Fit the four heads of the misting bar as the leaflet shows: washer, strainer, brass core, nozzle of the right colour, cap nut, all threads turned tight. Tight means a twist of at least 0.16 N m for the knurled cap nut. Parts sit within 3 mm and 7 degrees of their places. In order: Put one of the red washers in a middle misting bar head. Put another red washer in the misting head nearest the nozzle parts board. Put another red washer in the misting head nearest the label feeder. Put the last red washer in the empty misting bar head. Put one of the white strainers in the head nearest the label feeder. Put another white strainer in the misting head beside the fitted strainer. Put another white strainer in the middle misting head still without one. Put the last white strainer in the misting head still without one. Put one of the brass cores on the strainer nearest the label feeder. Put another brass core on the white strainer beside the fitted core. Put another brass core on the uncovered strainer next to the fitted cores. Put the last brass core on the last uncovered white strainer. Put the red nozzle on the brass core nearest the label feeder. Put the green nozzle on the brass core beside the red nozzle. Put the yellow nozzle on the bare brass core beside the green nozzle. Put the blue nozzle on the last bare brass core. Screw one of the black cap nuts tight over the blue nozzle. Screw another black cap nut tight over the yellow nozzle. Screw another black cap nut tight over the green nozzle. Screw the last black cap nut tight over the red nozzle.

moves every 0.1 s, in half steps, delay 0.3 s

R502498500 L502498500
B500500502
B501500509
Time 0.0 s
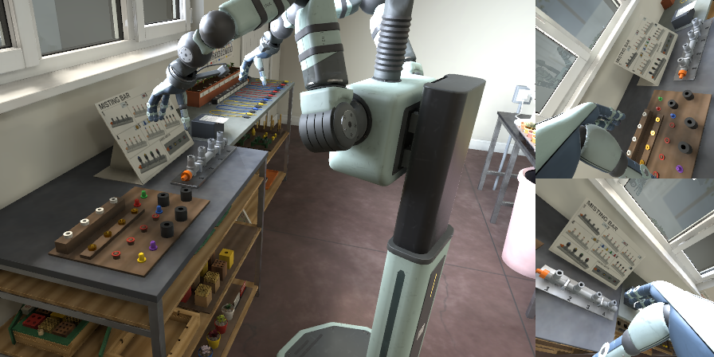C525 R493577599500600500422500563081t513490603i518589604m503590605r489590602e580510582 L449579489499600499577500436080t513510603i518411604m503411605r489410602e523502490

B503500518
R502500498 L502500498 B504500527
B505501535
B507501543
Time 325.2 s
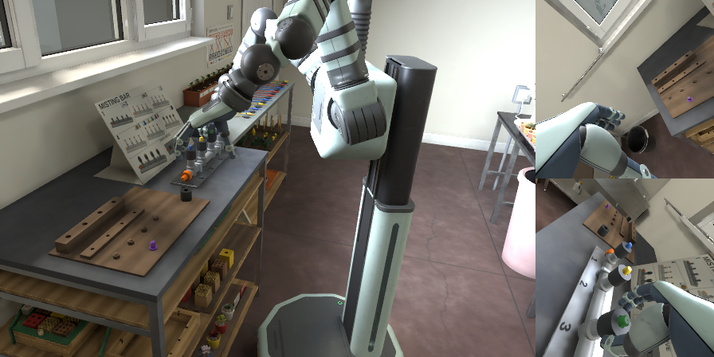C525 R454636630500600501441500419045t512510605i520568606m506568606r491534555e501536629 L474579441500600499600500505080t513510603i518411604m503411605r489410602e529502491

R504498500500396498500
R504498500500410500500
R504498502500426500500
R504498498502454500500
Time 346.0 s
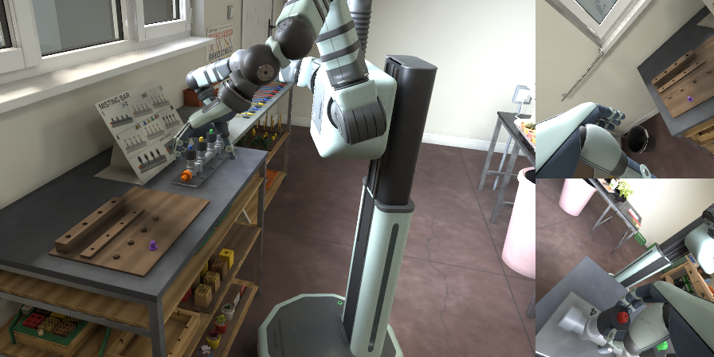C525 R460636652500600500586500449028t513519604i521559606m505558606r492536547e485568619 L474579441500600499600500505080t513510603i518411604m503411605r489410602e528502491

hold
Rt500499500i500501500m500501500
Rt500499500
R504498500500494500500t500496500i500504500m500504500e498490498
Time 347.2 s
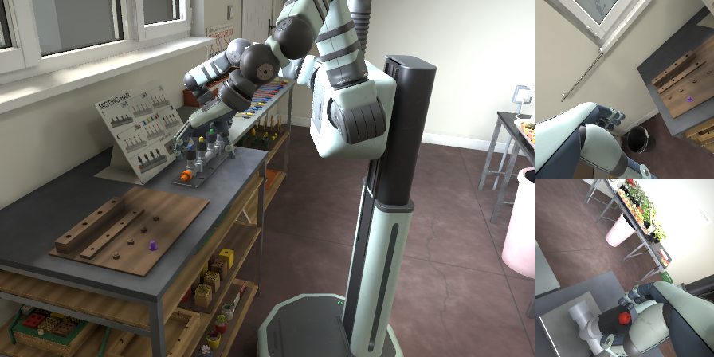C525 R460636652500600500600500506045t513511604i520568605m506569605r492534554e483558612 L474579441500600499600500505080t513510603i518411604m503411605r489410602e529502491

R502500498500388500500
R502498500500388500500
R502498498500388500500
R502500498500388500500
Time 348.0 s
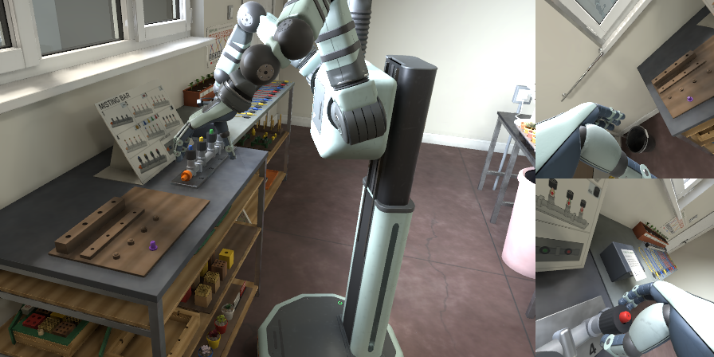C525 R460636652501600500478500598044t513511604i520567605m506568605r492534555e492529603 L474579441500600499600500505080t513510603i518411604m503411605r489410602e528502491

R502500502500406500500
R500498502500404502500
R500498500498396500500
R500498500498388500500
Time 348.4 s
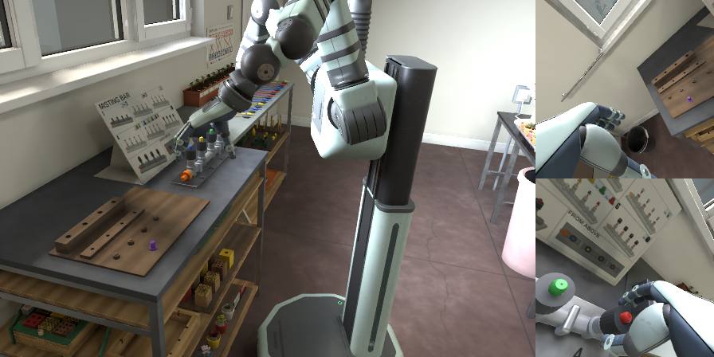C525 R460636652501600500417500556044t513511604i520567605m506568605r492534555e502524618 L475579441500600499600500505080t513510603i518411604m503411605r489410602e529502491

R502500502500386500500
R504500502500386500500
R504500500498386500500
R504500498500386500500
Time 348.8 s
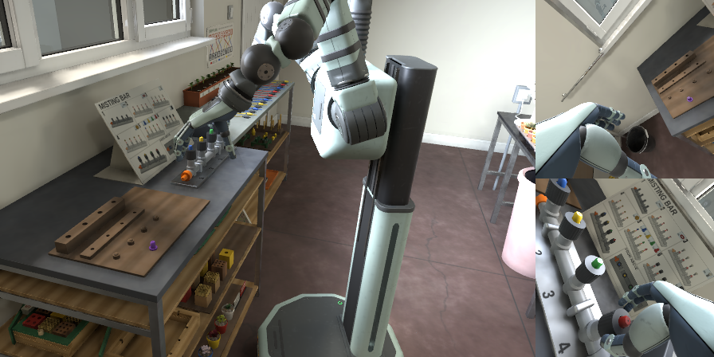C525 R460636652500600500402500479044t513511604i520567605m506568605r492534555e509530633 L475579441500600499600500505080t513510603i518411604m503411605r489410602e528502491

R504498498500392500500
R504498498500396498500
R504500504502402498500e497582518
R504498506502406500500
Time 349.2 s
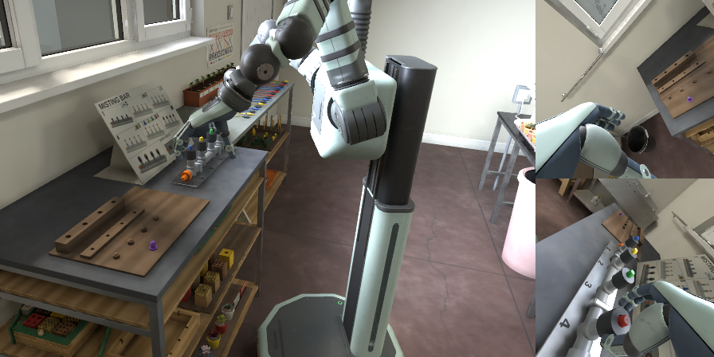C525 R460636651499600500453500412044t513511604i520567605m506568605r492534555e508545641 L474579441500600499600500505080t513510603i518411604m503411605r489410602e528502491

R504494498498402500500
R504496496500394498500
R502496496500388498500e448522454
R502498494500386500500e448498448
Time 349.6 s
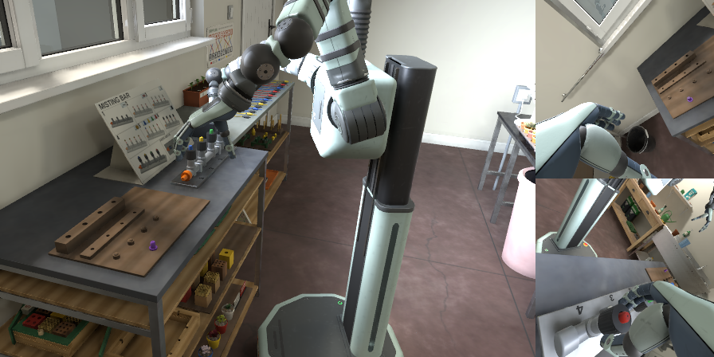C525 R460636653499600501527501404044t513511604i520567605m506568605r492534555e506562645 L474579441500600499600500504080t513510603i518411604m503411605r489410602e528502491

R502496494500400500500e456486447
R504494498500422498500
R504494498500450498500
R504498498500480500500
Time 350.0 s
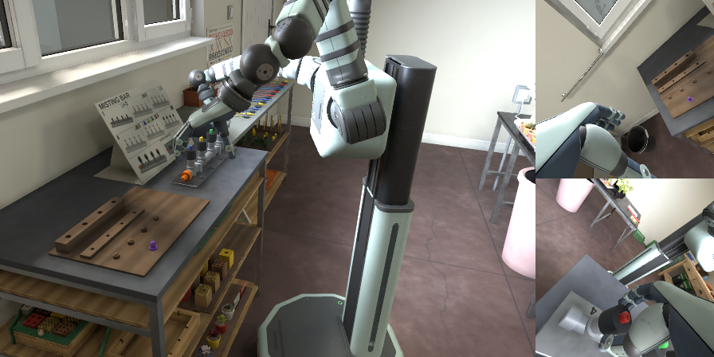C525 R460636652499600500590501456044t513511604i520567605m506568605r492534555e496568636 L474579441500600499600500504080t513510603i518411604m503411605r489410602e528502491

hold
R502498498
hold
hold
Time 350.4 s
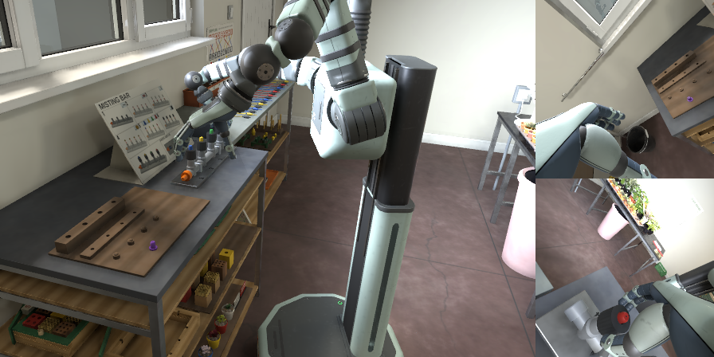C525 R460636652500600500599500485044t513511604i520567605m506568605r492534555e492567631 L474579441500600499600500505080t513510603i518411604m503411605r489410602e529502491

hold
hold
R506498496
hold
hold
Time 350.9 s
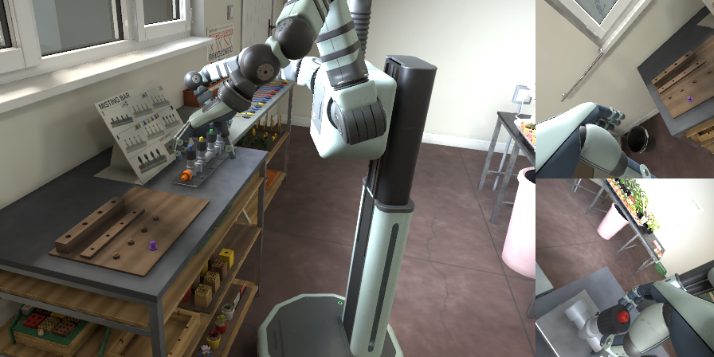C525 R460636652500600500599500485044t513511604i520567605m506568605r492534555e492567631 L474579441500600499600500505080t513510603i518411604m503411605r489410602e529502491

hold
R502498498500502500500t500504500i500496500m500496500
R502498498502504500500t500507500i500493500m500493500
R504498498502508500500t500510500i500490500m500490500
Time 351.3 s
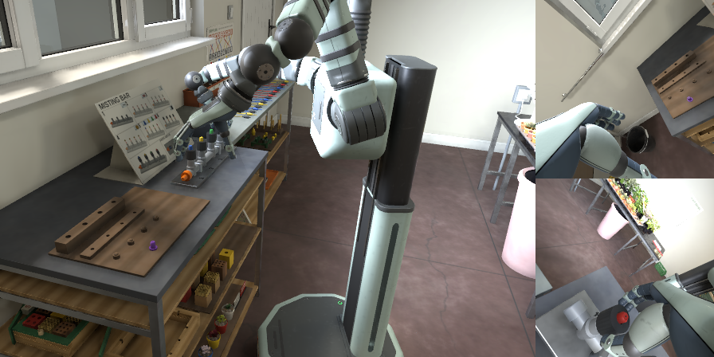C525 R460636652500600500599500485044t513511604i520567605m506568605r492534555e492567630 L474579441500600499600500505080t513510603i518411604m503411605r489410602e529502491

R504496498500514502500t500501500i500499500m499500500
R504496498500526502500t500505499i500498499m500499499r500500499
R504498498500538500500t501510498i499496499m500497499r500500498
R504500498500558500500t501514497i499494499m500494499
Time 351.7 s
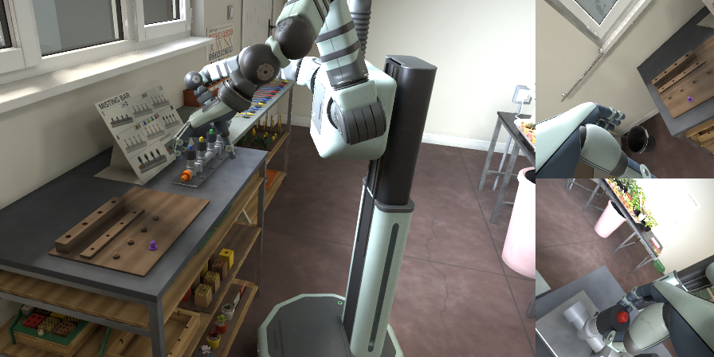C525 R460636652500600501598500480030t513517605i520560605m506560605r492534555e492566631 L474579441500600499600500505080t513510603i518411604m503411605r489410602e529502491

R504498498500576500500t502511498r500500498
R504498498500592502500t503512497r500500498
R506500498502604502500r500500498
R506500498500610500500r500500498
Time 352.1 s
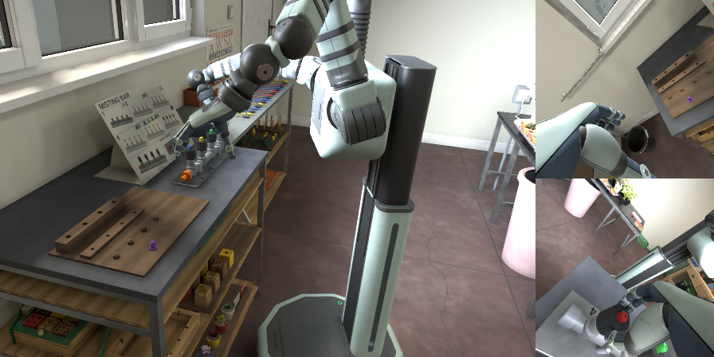C525 R460636652500600500584500446029t511518604i520560605m505559604r492534553e495565634 L474579441500600499600500505080t513510603i518411604m503411605r489410602e529502491

R506498496500612500500r500500498
R506500496500610500500m500498499r500500498
R506500494498612500500t504514497r500501498e551432514
R506498494500612500500r500501498
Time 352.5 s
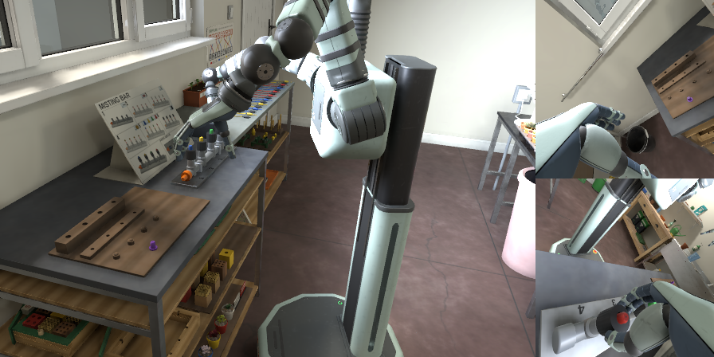C525 R460636652500600500522501402028t511518604i520559605m505558604r492534551e504559643 L474579441500600499600500505080t513510603i518411604m503411605r489410602e529502491

R506500494500610500500t505514498r500501498
R505500492500610500500
R505498492500610500500r500501499e538448493
R503500492500610500500t507514497e525458488
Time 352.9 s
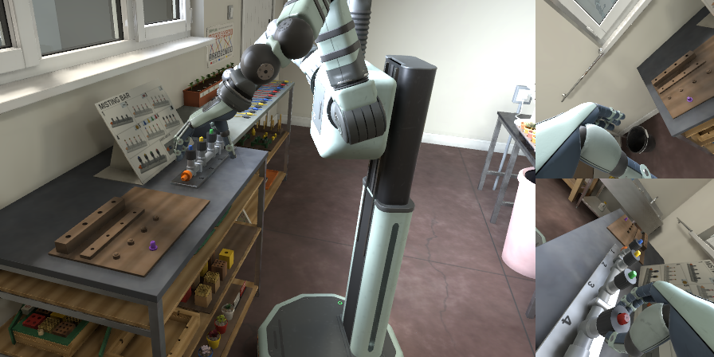C525 R460636652500600501441500419029t510517604i519559605m505558604r492535548e515544646 L475579442500600499600500505080t513510603i518411604m503411605r489410602e528502491

R503500492500610500500r500501499e506464479
R503498490500608500500e488470473
R503500490500602500500t507512498m500496499e465478463
R501500492500598502500e444484452
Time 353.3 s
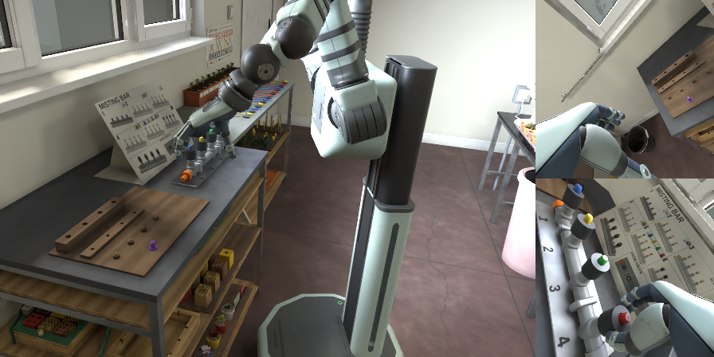C525 R460636653500600500401500489028t510518604i519559605m505559604r492536547e523533644 L475579441500600499600500505080t513510603i518411604m503411605r489410602e528502491

R501498492500594502500e431494443
R499498492500592500500
R499498492500596500500t505510498i499493499
R498498494502602500500
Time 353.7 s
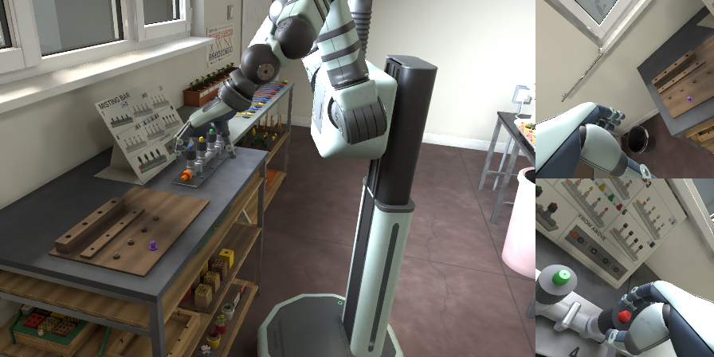C525 R461636653500600500421500562028t511520604i519561605m505561604r492536547e517527637 L474579441500600499600500505080t513510603i518411604m503411605r489410602e528502491

R498498494502606500500
R498498496502608502500
R498498498502612502500
R498498498502612500500
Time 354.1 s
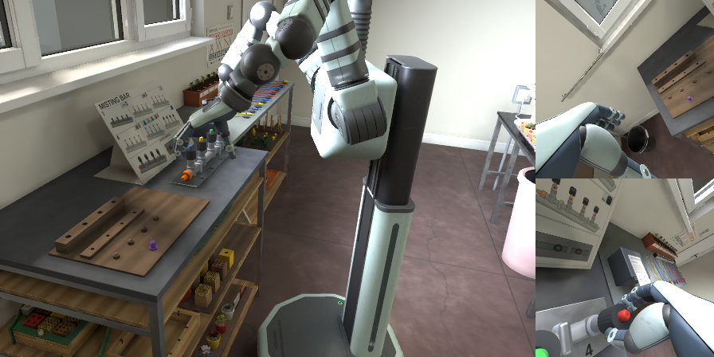C525 R461636652500600500483500599028t513520604i519562605m505560604r492536547e501530623 L474579441500600499600500505080t513510603i518411604m503411605r489410602e528502491

R498498500502610500500
R500498502502608502500
R502496502502602502500
R502498500500596502500e470590472
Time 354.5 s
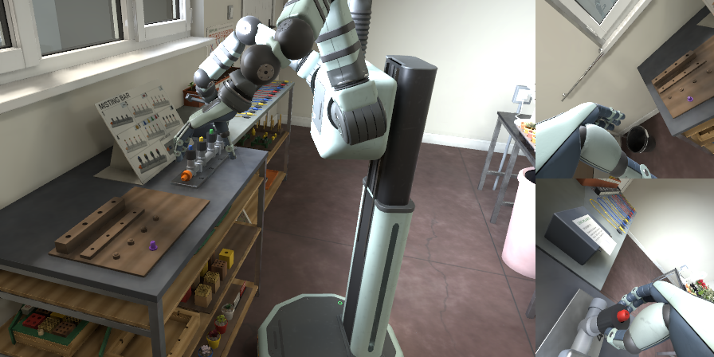C525 R461636652500600500562499578028t513520604i519561605m505560604r492536547e490541616 L474579441500600499600500505080t513510603i518411604m503411605r489410602e529502491

R500498500500598502500e483576487
R502496500502602502500t502511498
R504496500502594500500e513548535
R504496502500576500500e515520543
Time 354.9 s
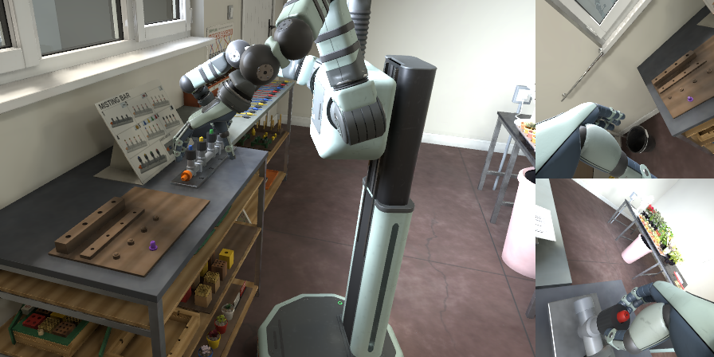C525 R460637651499600500599501513028t513519604i519561605m505559604r492536547e482559611 L474579441500600499600500505080t513510603i518411604m503411605r489410602e529502491

R504496500500546500500
Rt502514497i500491498m500494498
hold
hold
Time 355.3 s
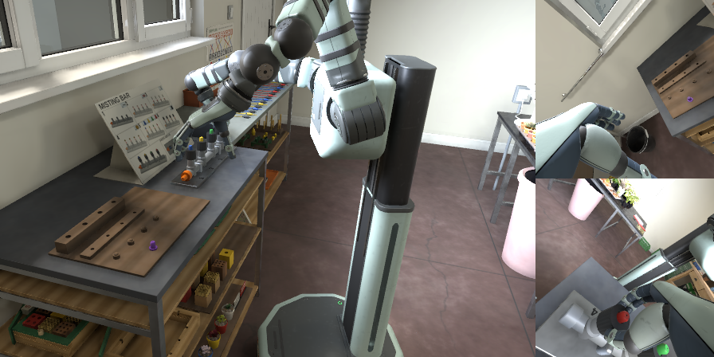C525 R460636652500600500588500452028t512519604i519560605m505559604r492536547e484568617 L474579441500600499600500505080t513510603i518411604m503411605r489410602e529502491

R504496500500498500500t502512498i499493499m500495499e500492502
R504496500500496500500t501505499i500497499m500498499
R504496500500496502500t500499500i499500500m500501500
Ri500501500
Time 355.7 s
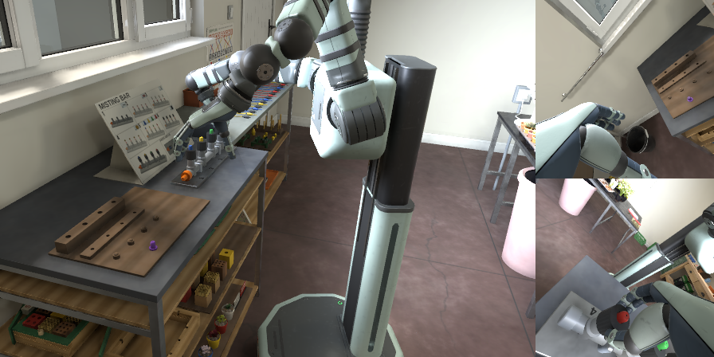C525 R460636651500600500586500449028t512519604i520560605m505559604r492536547e484569618 L474579441500600499600500505080t513510603i518411604m503411605r489410602e529502491

Rt500499500i500501500m500501500
R504498498500498500500i500501500m500501500
R504498498500494500500t500498500i500502500m500502500
R504498498500486500500t501494500i500506500m500506500r500499502
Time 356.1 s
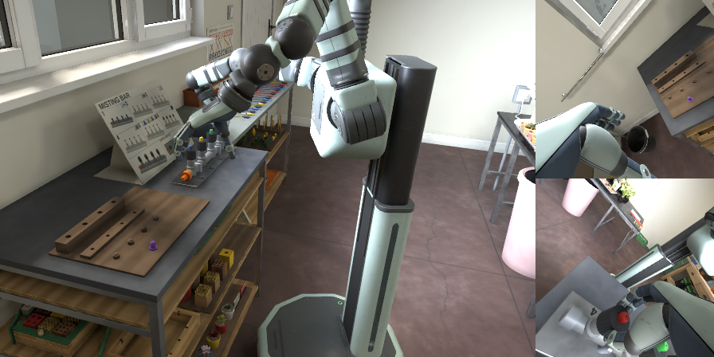C525 R460636652499600501587501451031t512517604i520561605m505560605r492536547e485567619 L474579441500600499600500505080t513510603i518411604m503411605r489410602e529502491

R502498498500464500500t501494500r500499504e492482481
R502498498500438500500t501496500r500499505
R502498496500414500500m500502501r500499505
R502498496500398498500r500499504
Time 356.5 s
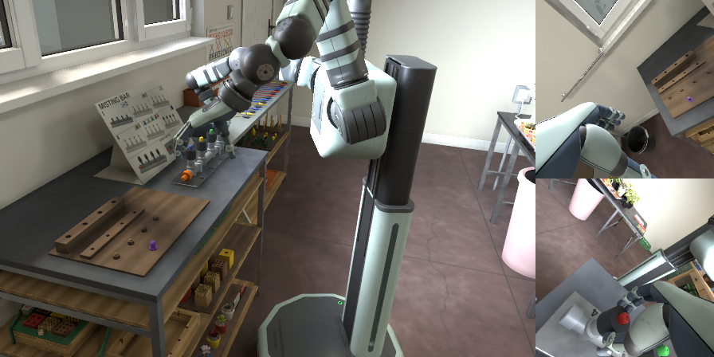C525 R460636652500600500591501459039t512513605i520565605m505564605r492535547e484566618 L474579441500600499600500505080t513510603i518411604m503411605r489410602e528502491

R504496498500390498500r500499504
R504496498500386500500
R502498498500386500500e520422468
R502498498500386500500
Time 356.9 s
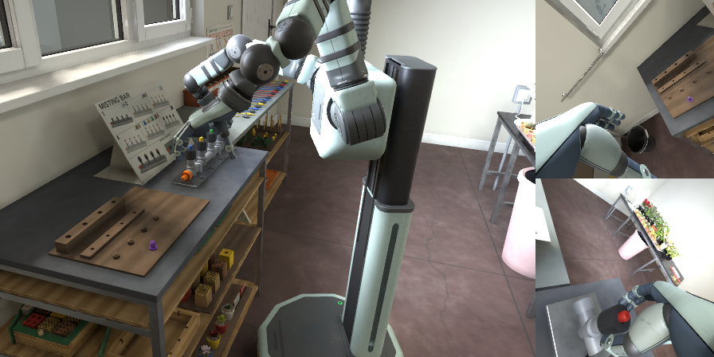C525 R460636652500600500596500527044t513511605i520567605m505567605r492534553e483555610 L474579441500600499600500505080t513510603i518411604m503411605r489410602e529502491

R502498500500390500500
R502500500500388500500
R502500498498388502500
R502500498498388502500e537464541
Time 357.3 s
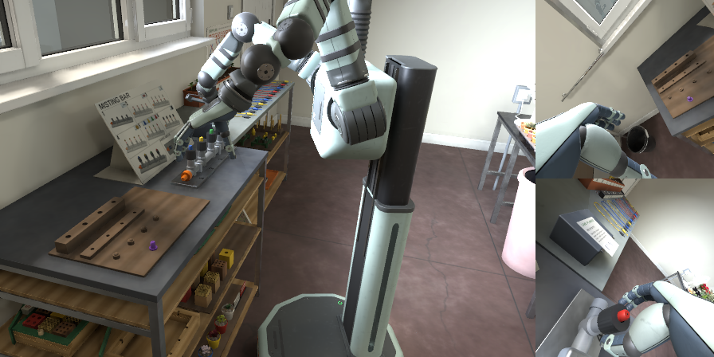C525 R460636651500600500541500591044t513511605i520567605m505567606r492534555e487537604 L475579441500600499600500505080t513510603i518411604m503411605r489410602e529502491

R502498500500396502500
R502498502500404502500
R500500502500404500500
R500500502500404500500
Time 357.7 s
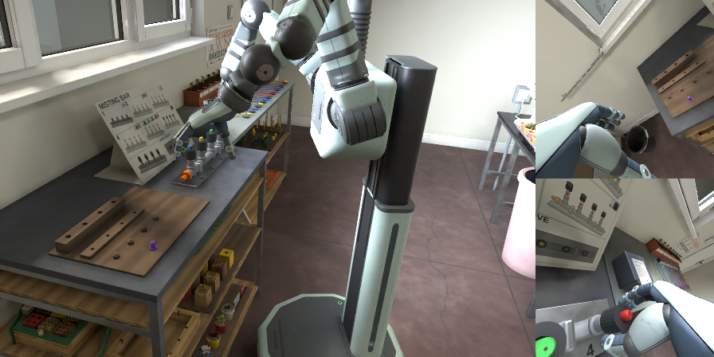C525 R460636651500600500458500591044t513511605i520567605m505567606r492534555e494527607 L474579441500600499600500505080t513510603i518411604m503411605r489410602e529502491

R502498502500404500500
R502498502498396500500
R500500500498388500500
R502500500498386502500
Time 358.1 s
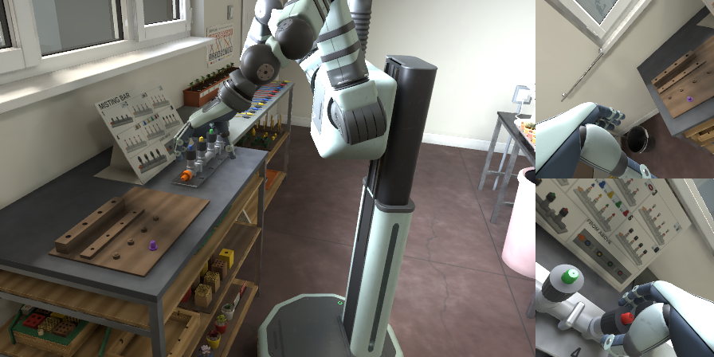C525 R460636651500600500409500540044t513511605i520567605m505567606r492534555e505525623 L474579441500600499600500505080t513510603i518411604m503411605r489410602e528502491

R502500502500386500500
R504500502500384500500
R504498498500386500500
R504498498500386500500
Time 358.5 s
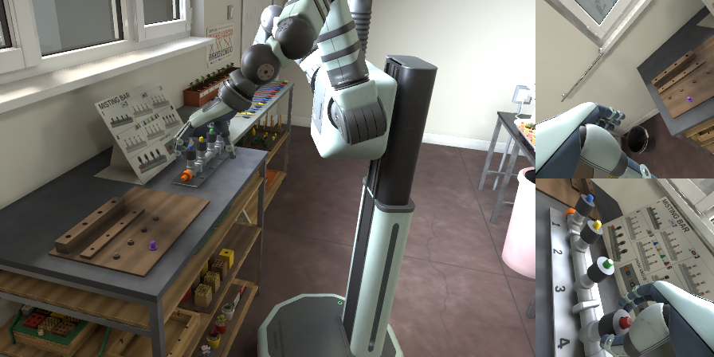C525 R460636651500600500409500459044t513511605i520567605m505567606r492534555e510533636 L474579441500600499600500505080t513510603i518411604m503411605r489410602e528502491

R504500498500388498500
R504500502500394498500e495592518
R504496506502398500500
R504494500500394500500
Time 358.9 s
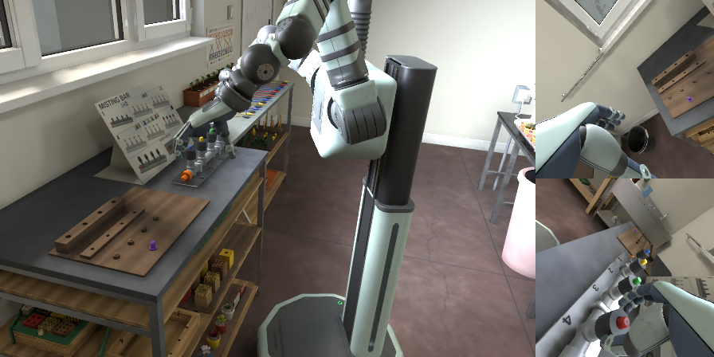C525 R460636651499600500474500403044t513510605i520567605m505567606r492534555e507550643 L474579441500600499600500505080t513510603i518411604m503411605r489410602e528502491

R504496496500388498500
R502496494500386498500e448520452
R502498494500390498500e449490444
R504496496500408500500
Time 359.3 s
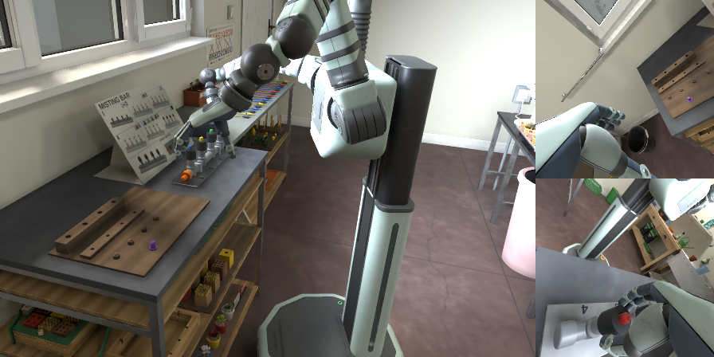C525 R460636652499600500553501415044t513510605i520567605m505567606r492534555e503566643 L475579441500600499600500505080t513510603i518411604m503411605r489410602e528502491

R504494498500432500500e471492462
R504496500500462500500
hold
hold
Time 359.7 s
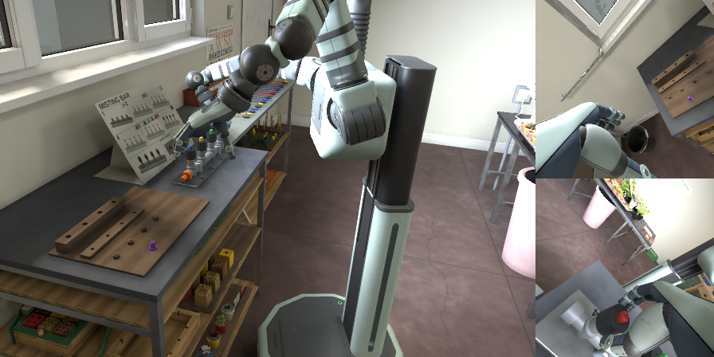C525 R460636652499600500597501475044t513510605i520567605m505567606r492534555e493567633 L474579441500600499600500505080t513510603i518411604m503411605r489410602e529502491

hold
R502498496502504500500t500502500i500498500m500498500
R502498496502506500500t500506500i500495500m500494500
R504498498500508500500t500509500i500492500m500491500
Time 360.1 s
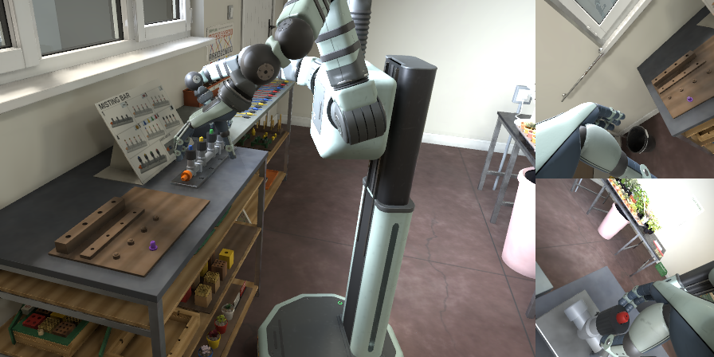C525 R460636652500600500599500485044t513510605i520567605m505567606r492534555e491566630 L474579441500600499600500505080t513510603i518411604m503411605r489410602e529502491

R504498500500514500500t500511500i500493500m500494500
R504498498500526500500t500504500i500495500m500494500
R504498498500538500500t500502499i500498499m500498499
R504498498500556502500t501511497i499494498m500494497r500500498
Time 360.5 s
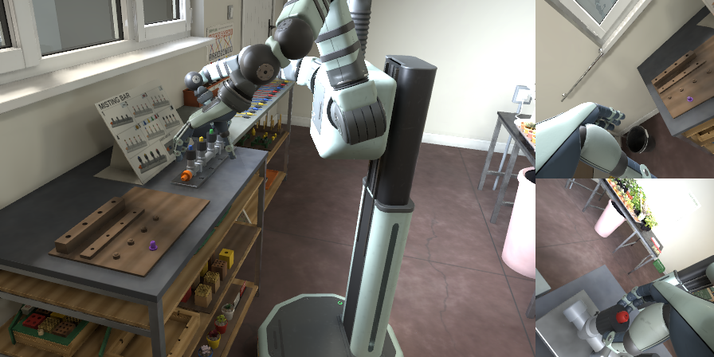C525 R460636652500600500598500480032t513516605i520561605m505561606r492534555e492566630 L474579441500600499600500505080t513510603i518411604m503411605r489410602e529502491

R502498498500576502500t503517496i499493498m500493497
R504498498500592500500t504517496i499493499r500500497
R504498498502602500500
R506498498502608500500t504519495i499492498m500494498r500500498
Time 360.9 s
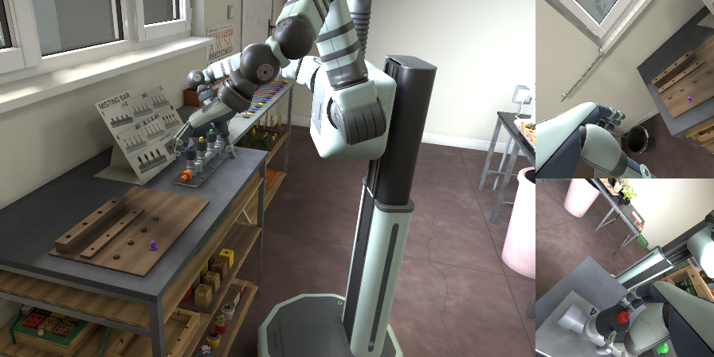C525 R460636651500600500584500446028t511518604i520559605m505558605r492534555e495565634 L474579441500600499600500505080t513510603i518411604m503411605r489410602e529502491

R506498498500610502500t504521494i499491498m500493498r500500498
R506500496500610502500t505522494m500492498r500500498
R506498494500610500500r500500498
R506498494500610500500t507523493r500500498
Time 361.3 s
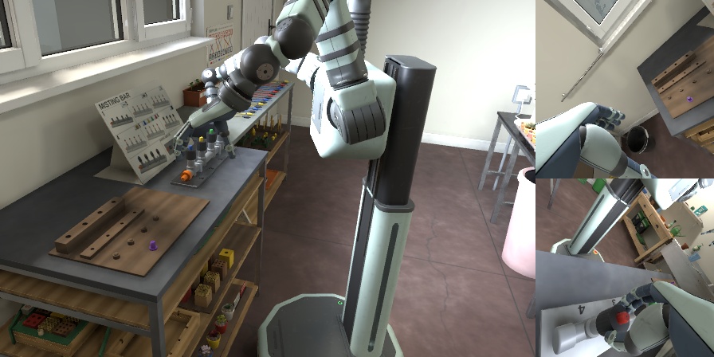C525 R460636652500600501522501402027t511518604i520558605m505557604r492534552e504559643 L474579441500600499600500505080t513510603i518411604m503411605r489410602e529502491

R506500494500610500500e552436504
R505500492500610500500r500501498
R507500491500610500500
R505500492500610500500
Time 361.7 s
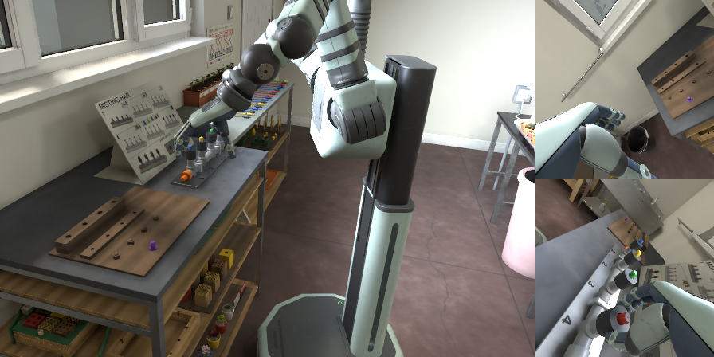C525 R460636652500600501442500419027t510518604i520558605m505556605r492534549e515544646 L474579442500600499600500504080t513510603i518411604m503411605r489410602e528502491

R505500490500610500500t509523494m500492497r500501499
R505500490500608500500
R505500490500604500500e467480466
R503498490500598500500t510521493i499490497m499490496r500501499
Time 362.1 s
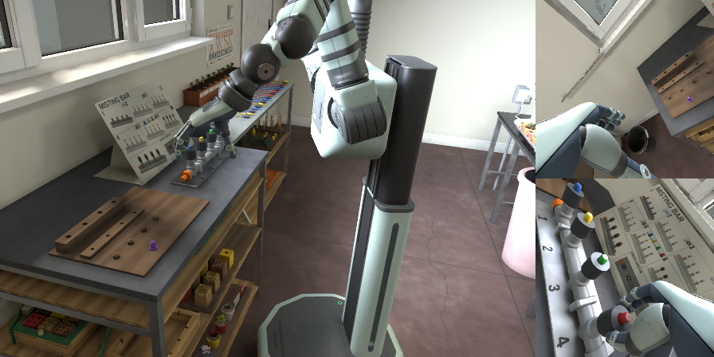C525 R460636653500600501401500489027t509519604i520558605m505557605r492535548e523533645 L475579442500600499600500504080t513510603i518411604m503411605r489410602e528502491

R501498490500592500500
R499500490500594500500
R497498490500596502500t506519494i498487497
R495498492500600502500
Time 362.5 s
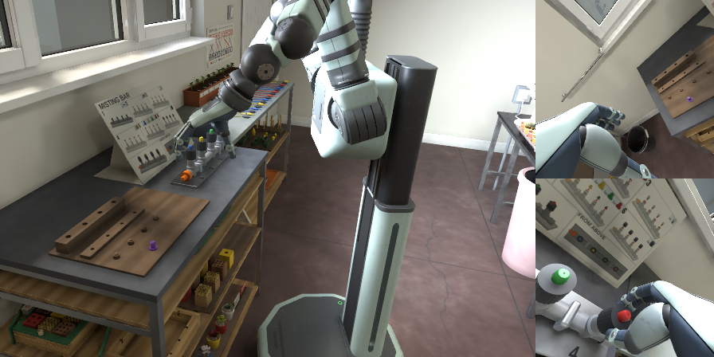C525 R461636653500600500422500562027t512520604i520561605m505559605r492536547e517528637 L475579441500600499600500505080t513510603i518411604m503411605r489410602e528502491

R496498494500604500500
R496498494502608500500
R496498496502612502500
R496496498502612502500t503519494m501491497
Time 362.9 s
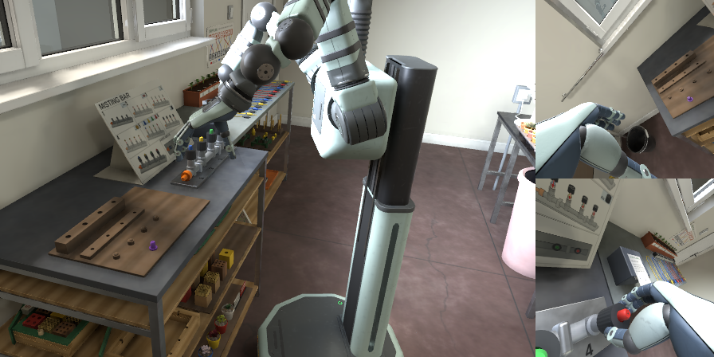C525 R461637652500600500484500599027t514520604i519561605m504558605r492536546e501530624 L475579441500600499600500505080t513510603i518411604m503411605r489410602e528502491

R496496500502610500500
R498496502502606502500e457580469
R500496502502602502500
R500496502500598502500e472588472
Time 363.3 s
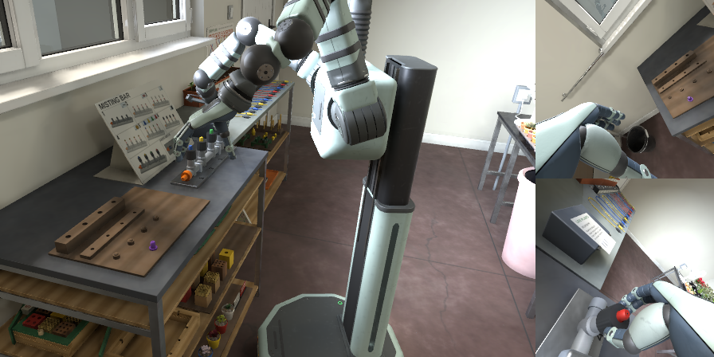C525 R461637651500600500563499577027t514520604i519560605m504557605r492536546e490542617 L474579441500600499600500505080t513510603i518411604m503411605r489410602e529502491

R498496500500590502500
R500494498502582502500
R500496500502572502500t509521494i499490497
R502496500500562502500e511518533
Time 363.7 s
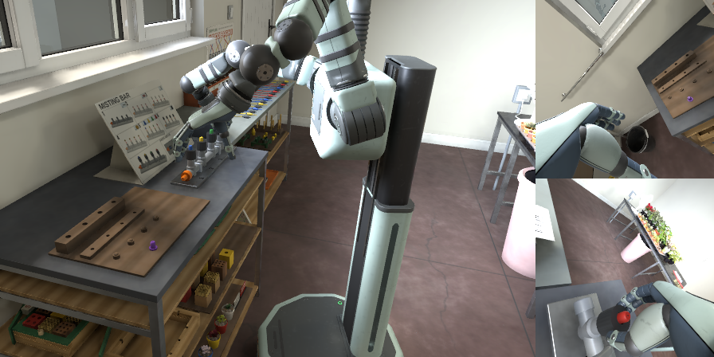C525 R460637651500600500599500512027t510519604i519559605m505558605r492536546e482559611 L474579441500600499600500505080t513510603i518411604m503411605r489410602e529502491

R502496500500550500500t515520494e515504531
R502494502500540500500t517520494i498489497
R504494504500524502500
R504496506t518519494i497488497e503496510
